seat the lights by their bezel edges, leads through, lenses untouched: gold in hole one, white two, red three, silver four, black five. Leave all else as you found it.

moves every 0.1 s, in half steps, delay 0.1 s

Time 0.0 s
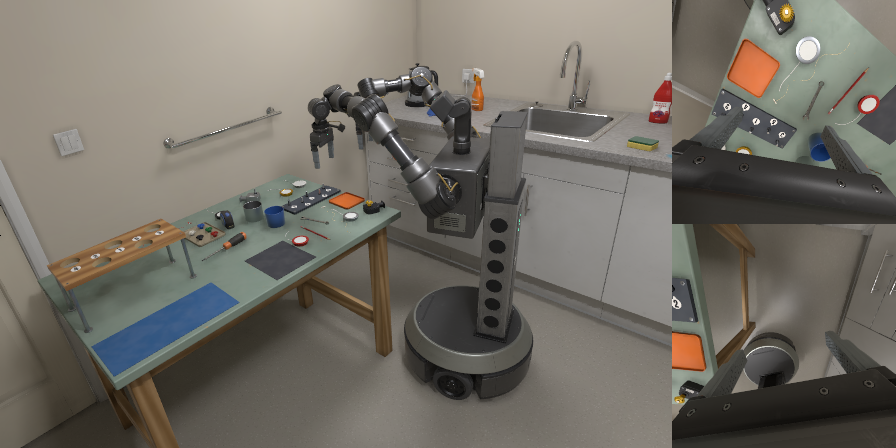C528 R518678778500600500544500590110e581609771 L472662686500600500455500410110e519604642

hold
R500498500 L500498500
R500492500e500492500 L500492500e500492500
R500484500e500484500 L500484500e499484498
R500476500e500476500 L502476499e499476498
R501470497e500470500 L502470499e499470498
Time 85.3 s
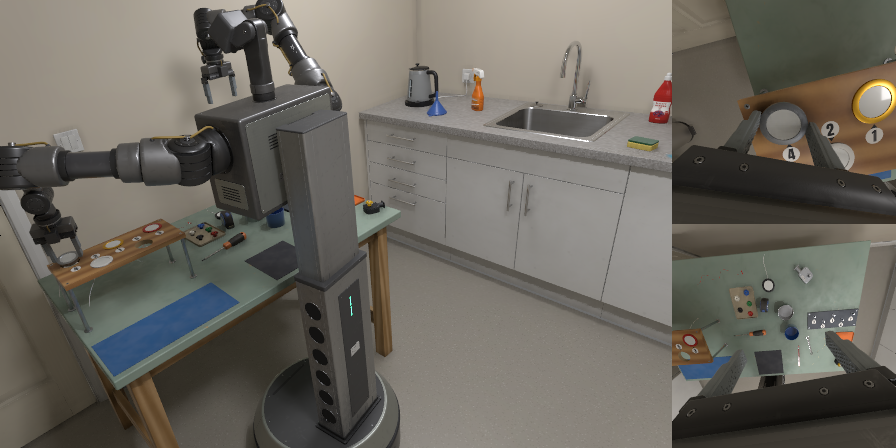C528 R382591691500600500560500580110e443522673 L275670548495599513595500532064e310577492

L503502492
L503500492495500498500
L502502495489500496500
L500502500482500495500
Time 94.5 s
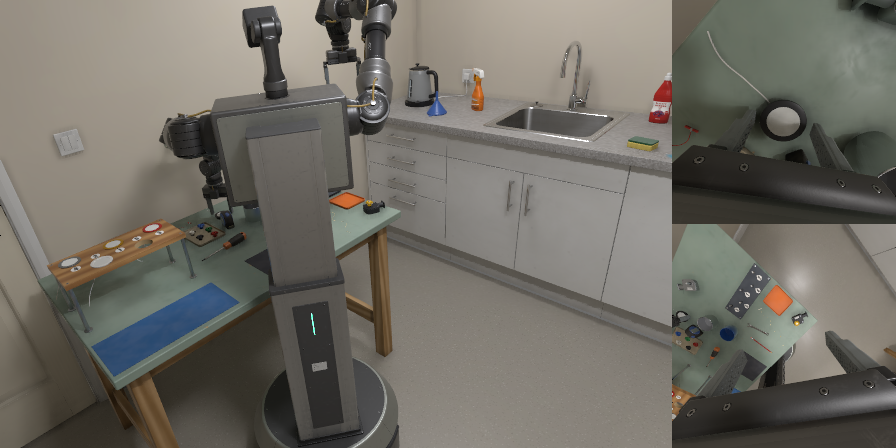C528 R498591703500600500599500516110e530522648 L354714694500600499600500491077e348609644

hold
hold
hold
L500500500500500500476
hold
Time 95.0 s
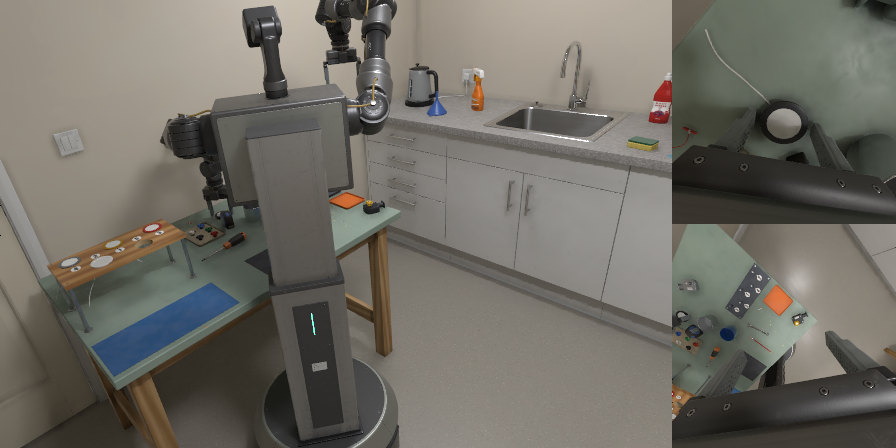C528 R498591703500600500599500516110e530522648 L354714694499600500600501491077e348609644

hold
hold
hold
hold
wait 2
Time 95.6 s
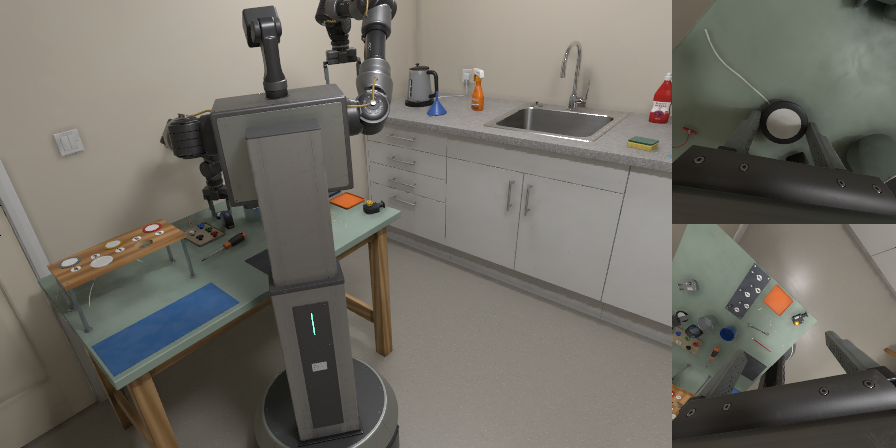C528 R498591703500600500599500516110e530522648 L354714694499600500600500491064e348609644

L500496500
L500478500
L500454500
L500424500
L500400500
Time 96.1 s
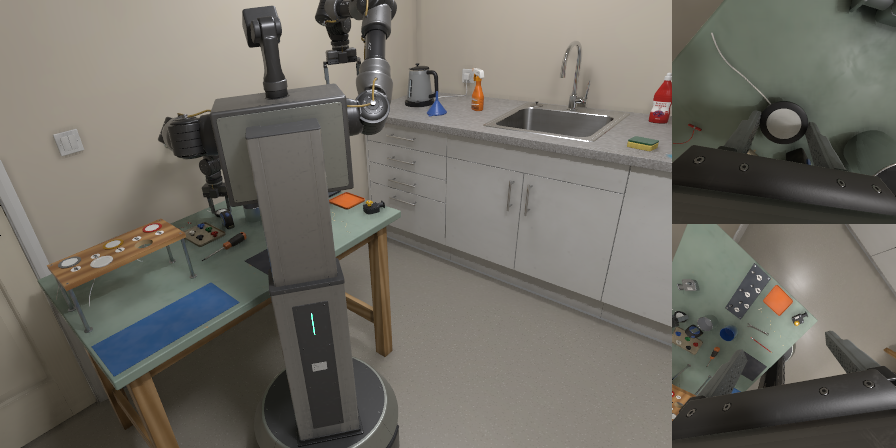C528 R498591703500600500599500516110e530522648 L354708694499600500600501491063e344603643

L502386495500498500500
L502382484499496498500e462410482
L501386467499492498500e455414472
L500390450497488499500
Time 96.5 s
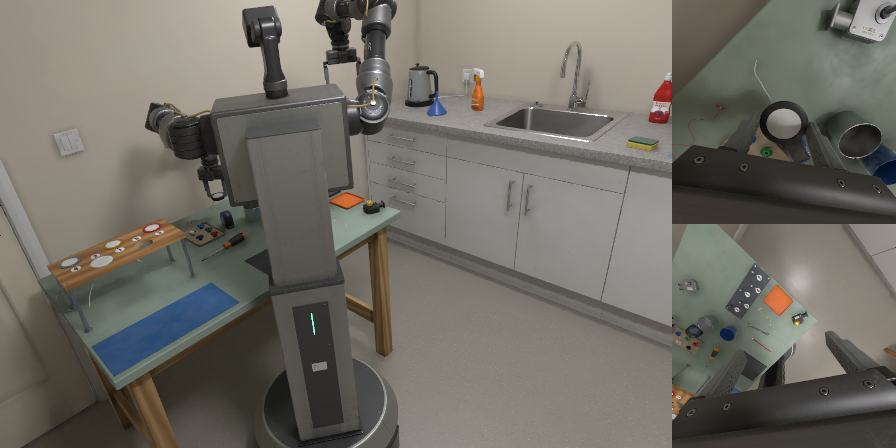C528 R498591703500600500599500516110e530522648 L354683691500600501600500494063e335585639

L501398436498484501500
L500402430498482501500
L502406425497480499500e456430449
L504406420497480499500e461422445
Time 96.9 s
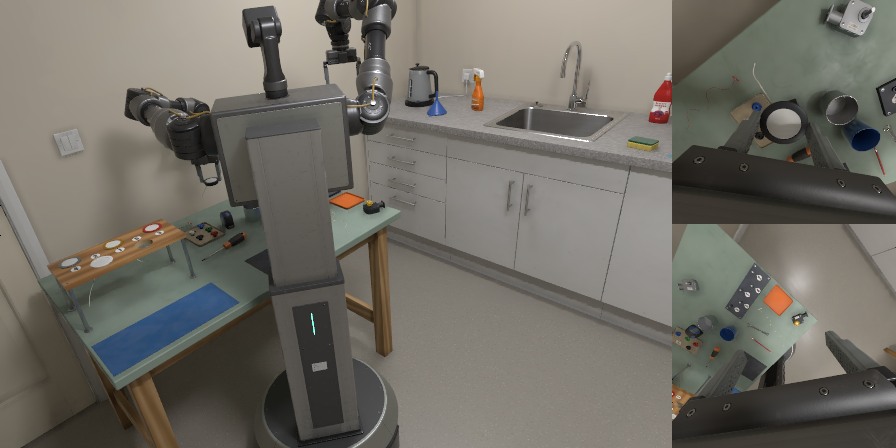C528 R498591703500600500599500516110e530522648 L354663678499600501600501505063e325572629

L507408416497480499500e468416442
L509412415497480499500e472424440
L510414413497478499500e476424436
L510418413498476501500e478432435
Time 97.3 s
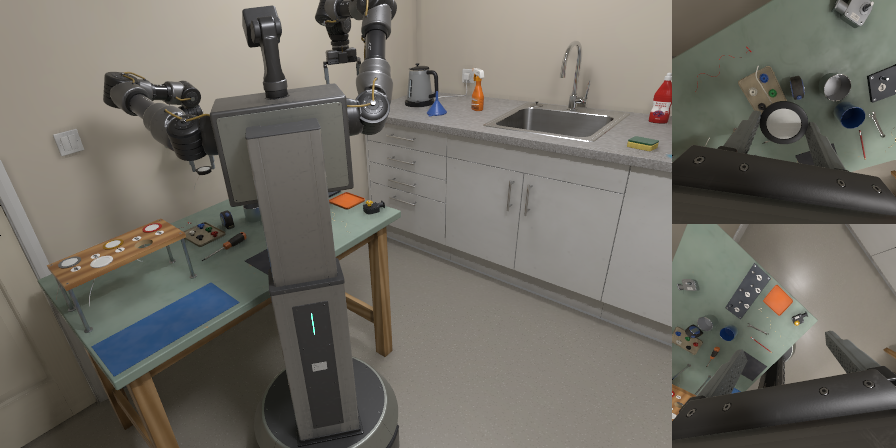C528 R498591703500600500599500516110e530522648 L356645661500600501598500520063e319556617

L510426417498478501500e482444438
L510438423497480499500e488446442
L509460441497486499500e494458457
L507480462497490499500
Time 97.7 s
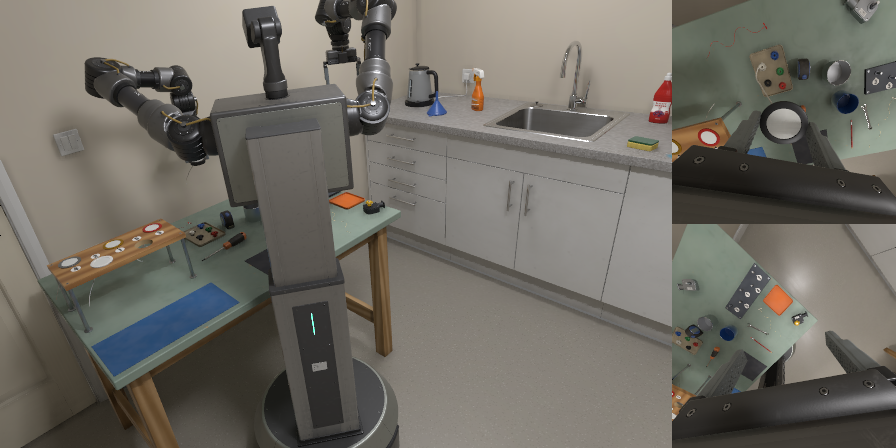C528 R498591703500600500599500516110e530522648 L358633648500600501595500532063e316546605

L505494481
hold
hold
hold
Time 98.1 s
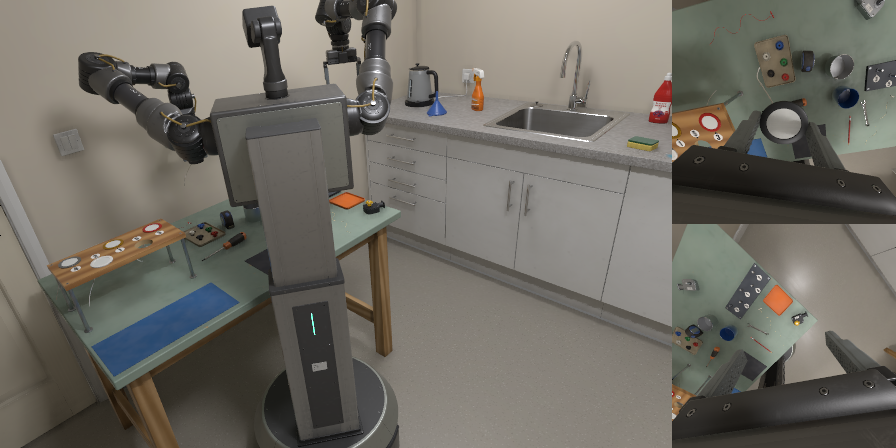C528 R498591703500600500599500516110e530522648 L358632644500600500594500535063e315545604

hold
hold
hold
hold
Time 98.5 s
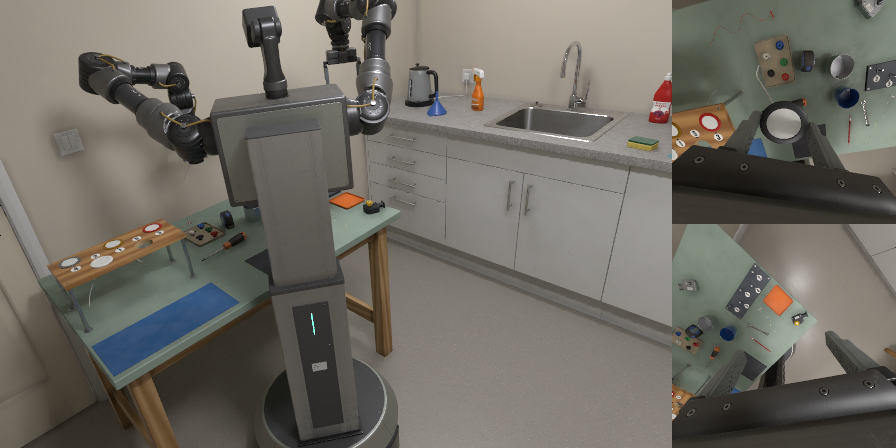C528 R498591703500600500599500516110e530522648 L358632644500600499594500535063e315545604

hold
hold
hold
L502498499 B498500502
B491500513
